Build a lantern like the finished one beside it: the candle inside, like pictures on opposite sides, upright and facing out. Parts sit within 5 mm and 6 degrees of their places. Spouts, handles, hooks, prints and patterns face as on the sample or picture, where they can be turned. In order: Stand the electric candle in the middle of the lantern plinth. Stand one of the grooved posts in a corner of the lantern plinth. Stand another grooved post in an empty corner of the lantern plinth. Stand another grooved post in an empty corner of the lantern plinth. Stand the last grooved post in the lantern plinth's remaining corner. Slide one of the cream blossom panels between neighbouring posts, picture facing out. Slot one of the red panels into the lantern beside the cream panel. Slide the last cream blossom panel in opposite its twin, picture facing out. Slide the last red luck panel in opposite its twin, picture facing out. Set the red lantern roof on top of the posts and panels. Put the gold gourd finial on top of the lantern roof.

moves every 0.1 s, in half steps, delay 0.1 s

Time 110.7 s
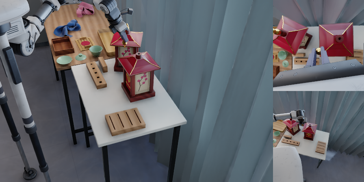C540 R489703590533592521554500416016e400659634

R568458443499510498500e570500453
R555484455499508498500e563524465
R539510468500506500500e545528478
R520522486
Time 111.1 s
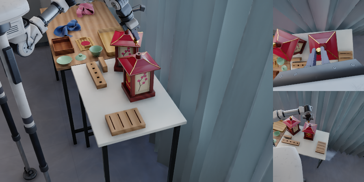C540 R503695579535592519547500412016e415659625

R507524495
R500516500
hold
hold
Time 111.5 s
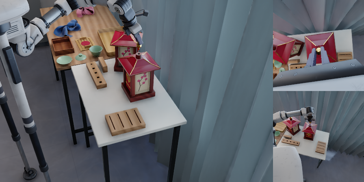C540 R506699577535592518546500411016e418662624

hold
hold
R500514500499502496500
R500526500
R499534503497500497500
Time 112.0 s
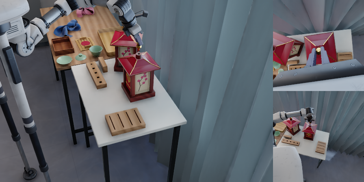C540 R506701577537591517545499411016e417663624

R500536500
R501536502
R503532501
R503536501
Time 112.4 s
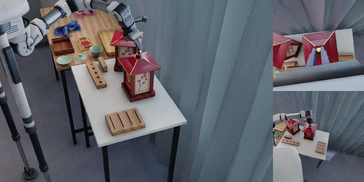C540 R506708577538591516546497411016e417666626

R503534501
R503534501
hold
hold
R501518502
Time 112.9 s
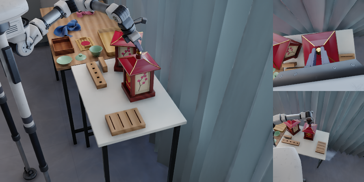C540 R506709577539590517546497411016e417667627

R501506502500500504520
R500504500
R500502500498500501500
hold
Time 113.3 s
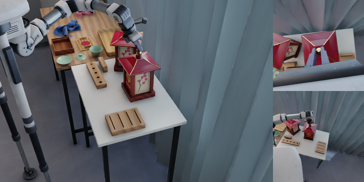C540 R506709577538591517546498411016e417667626

hold
hold
R500498500
R500486500
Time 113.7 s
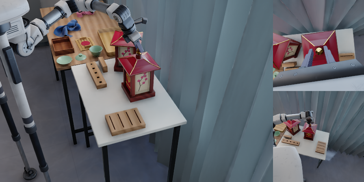C540 R506709577538591516545497411036e416667627

R498468501
R489444498
R475428497
R446444493
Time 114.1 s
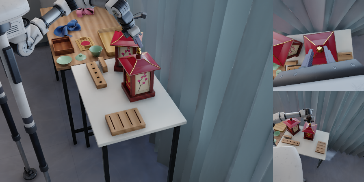C540 R504700577538591516546497411036e416664626

R417472491
R404490490e450496532
R408496491
R432500492501500502500
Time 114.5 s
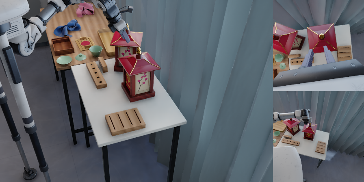C540 R489694575538591516545497411036e407659630

R457500495
R480502497
hold
hold
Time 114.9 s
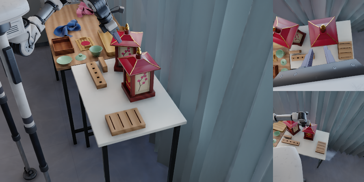C540 R479694574538591516545497411036e402659633

R500500500
hold
hold
hold
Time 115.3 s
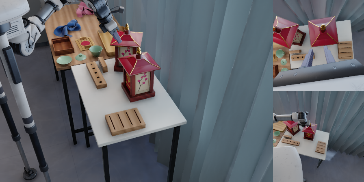C540 R479694574538591516545497411036e402659633

hold
hold
hold
hold
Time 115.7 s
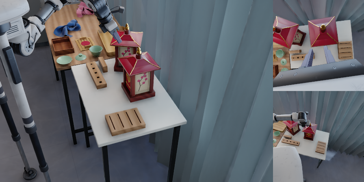C540 R479694574538591516545497411036e402659633

done
